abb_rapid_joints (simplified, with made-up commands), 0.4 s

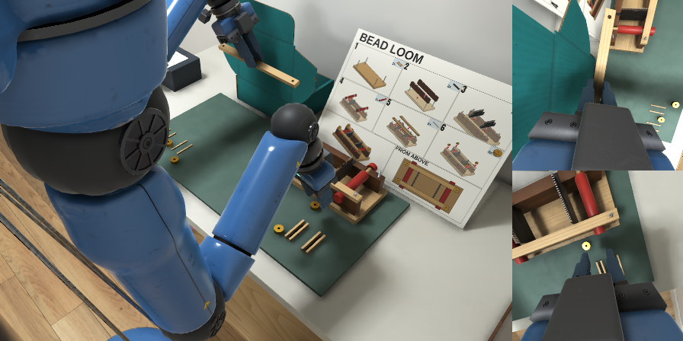R joints -13 2 117 -8 -100 20, 492 -155 93, 33 -7 -94, -18 -98 1, 32. L joints 6 34 89 27 -109 -88, 648 177 206, 22 -40 -89, -97 1 -25, 17. Torso joints 720. Base. Camera -16 -481 734, 51 51 -69, 70 -72 -1
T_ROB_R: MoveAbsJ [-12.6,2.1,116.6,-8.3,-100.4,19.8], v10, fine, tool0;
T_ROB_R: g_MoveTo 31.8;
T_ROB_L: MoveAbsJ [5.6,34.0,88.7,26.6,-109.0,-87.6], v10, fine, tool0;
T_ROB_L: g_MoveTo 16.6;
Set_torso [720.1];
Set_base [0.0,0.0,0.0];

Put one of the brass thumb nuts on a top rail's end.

T_ROB_R: MoveAbsJ [-16.2,2.6,111.5,-8.7,-95.8,23.1], v100, fine, tool0;
T_ROB_L: MoveAbsJ [-5.0,35.5,83.0,24.5,-105.8,-78.4], v300, fine, tool0;
T_ROB_L: g_MoveTo 0.4;
Set_base [0.0,0.1,0.0];
